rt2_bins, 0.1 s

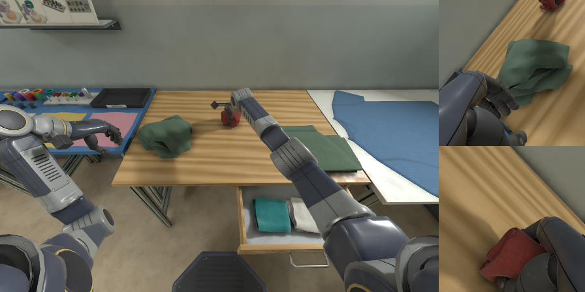R 758 -46 141, 3 0 -100, 98 18 3, 24, tips 15 26 124, 21 65 126, 4 65 125, -13 60 122, -28 62 109. L 460 366 273, 8 -4 -100, -90 42 -9, 30, tips 14 -25 124, 21 -69 125, 4 -69 125, -13 -70 122, -28 -72 109. Base. Head 0 49. Camera 112 2 676, 66 0 -75, 0 -100 0

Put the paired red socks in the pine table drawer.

0 127 128 138 128 127 128 194 128 128 128 128 128 128 128 128 128 128 128 128 128 128 128 128 128 128 128 128 128 176 128 128 128 128 128 128 128 128 128 128 128 128 128 128 128 128 128 128 128 128
